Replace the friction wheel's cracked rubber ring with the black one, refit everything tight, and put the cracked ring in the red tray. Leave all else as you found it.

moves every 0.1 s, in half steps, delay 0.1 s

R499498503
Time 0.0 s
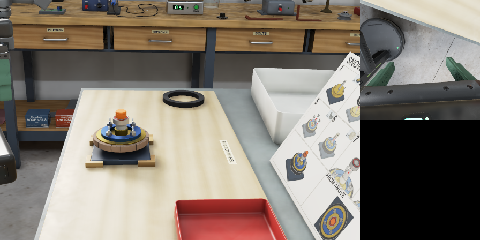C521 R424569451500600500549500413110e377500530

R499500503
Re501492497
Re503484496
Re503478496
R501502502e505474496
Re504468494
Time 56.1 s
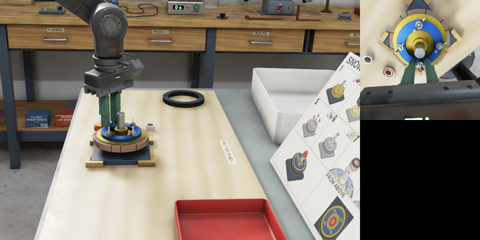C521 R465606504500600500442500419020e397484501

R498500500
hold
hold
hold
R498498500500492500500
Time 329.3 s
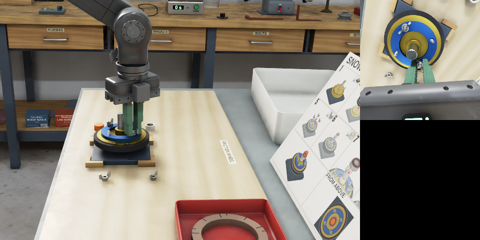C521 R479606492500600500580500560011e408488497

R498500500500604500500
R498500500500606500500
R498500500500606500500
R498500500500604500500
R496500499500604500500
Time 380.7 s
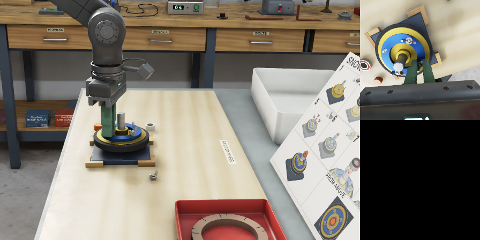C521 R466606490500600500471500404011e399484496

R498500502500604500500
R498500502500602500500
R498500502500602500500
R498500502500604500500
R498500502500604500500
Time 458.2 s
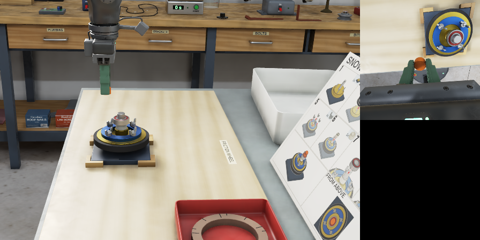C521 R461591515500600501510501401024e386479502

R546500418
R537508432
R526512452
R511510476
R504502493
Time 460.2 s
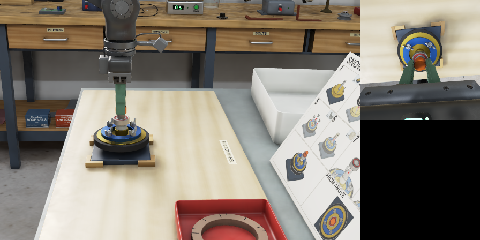C521 R472596498500600500510500401024e397483498

hold
hold
hold
R498504500
R498508500
R498510500
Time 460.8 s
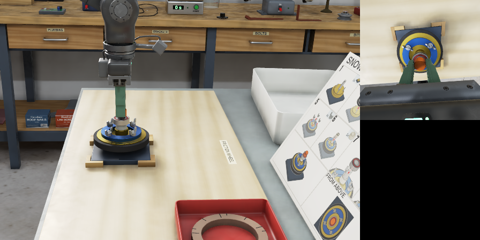C521 R472597498500600500510500401024e397483498

R498512500
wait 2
R498506500
R498504500
R498500500
R498496500
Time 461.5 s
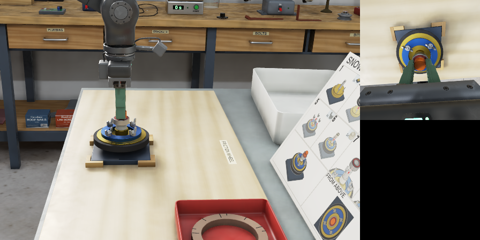C521 R472598498500600500510500401024e398483498

hold
hold
R498496500500500500517
hold
hold
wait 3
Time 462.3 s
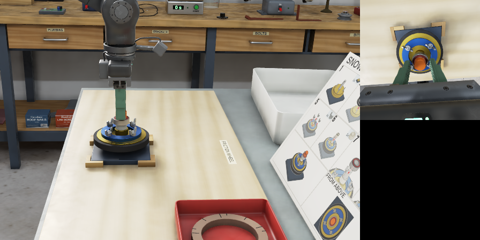C521 R472598498500600500510500401041e398483498

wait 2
R498472500
R496442499500500500540
R486418499500500500540
R476410499500500500540
R456416495500500500540
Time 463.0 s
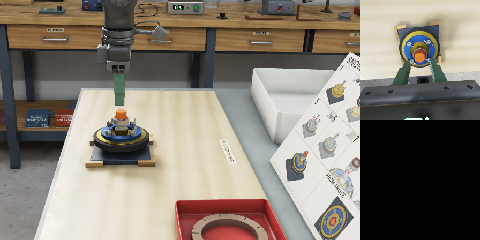C521 R471587498500600500510500401041e391481496

R440428494500500500540
R440442494500500500540
R452458496500500500529
R474478497
R492494498
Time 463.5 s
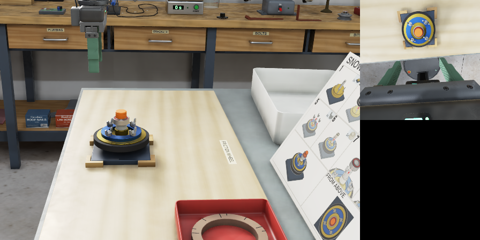C521 R458569496501600500510500401081e372475492

hold
hold
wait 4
R500500500
hold
hold
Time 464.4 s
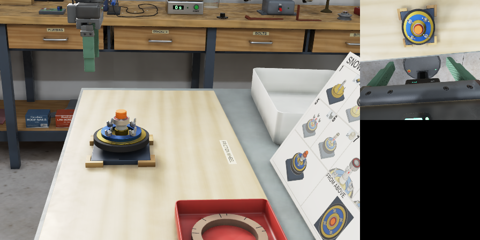C521 R457568496501600500510500401110e371475492

hold
hold
hold
hold
hold
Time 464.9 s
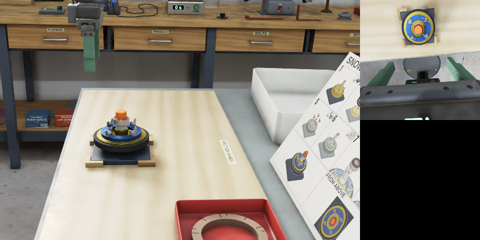C521 R457568496501600500510500401110e371475492

hold
hold
hold
hold
hold
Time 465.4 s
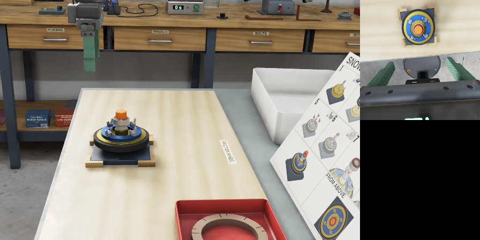C521 R457568496501600500510500401110e371475492

done
